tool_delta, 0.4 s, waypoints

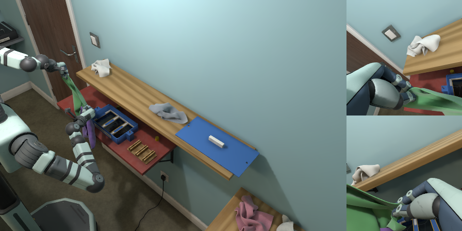R -469 1026 1148, -40 24 89, 91 -1 41, 0, tips 12 32 106, 18 41 105, 2 41 107, -11 38 102. L -564 876 1225, 16 98 9, -4 10 -99, 0, tips 12 -32 105, 18 -42 105, 3 -38 105, -11 -39 102. Base. Camera 2116, 1 69 73, 100 -1 0

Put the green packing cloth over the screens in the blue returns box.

R499499503498501500500t505541479i497480490m502486492r500500500 L501498496501500496500t506465481i497520489m502510493r500500500 B500500500
